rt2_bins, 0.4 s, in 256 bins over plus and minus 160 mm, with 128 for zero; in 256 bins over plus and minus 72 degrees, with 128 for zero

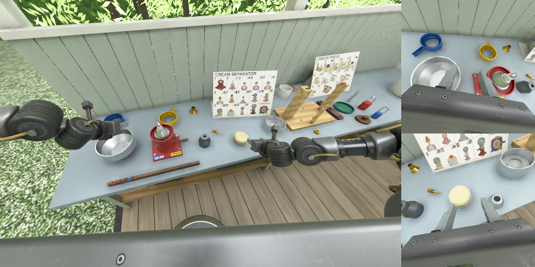R 517 -306 886, 76 -1 -65, -1 -100 0, 58. L 545 341 1009, 77 -3 -64, -4 -100 0, 50. Base. Camera 126 -4 1450, 62 -3 -78, -5 -100 0

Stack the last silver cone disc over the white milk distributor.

0 122 73 98 128 128 110 121 128 128 128 128 128 128 138 128 128 128
